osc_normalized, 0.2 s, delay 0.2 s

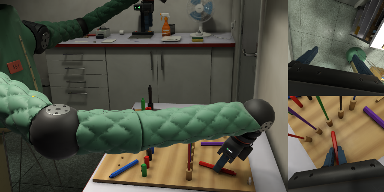R 893 -238 29, -42 20 -88, 42 91 0, 13. L 538 692 320, 0 0 -100, 0 -100 0, 110. Base. Camera 842 -1095 555, -18 92 -34, 98 18 -4

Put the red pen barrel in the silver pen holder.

[0.029, -0.008, 0.142, -0.026, 0.042, -0.076, 1.00, 0.000, 0.000, 0.000, 0.000, 0.000, 0.000, -1.00, 0.000, 0.000, 0.000]
